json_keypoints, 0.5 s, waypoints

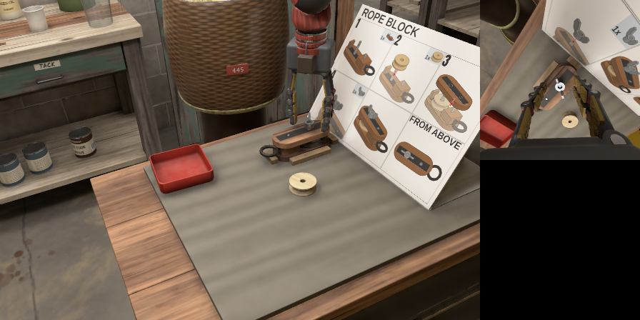R 491 121 90, 1 0 -100, 52 86 1, 61. Camera 1369 -144 621, -81 9 -57, 16 99 -7
{"arm": {"points": [489.4, 121.3, 210.4, 469.6, 86.6, 90.2, 511.5, 156.2, 90.7]}}

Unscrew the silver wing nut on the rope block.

{"arm": {"points": [489.9, 121.1, 210.9, 480.3, 103.4, 90.8, 501.6, 138.8, 91.0]}}
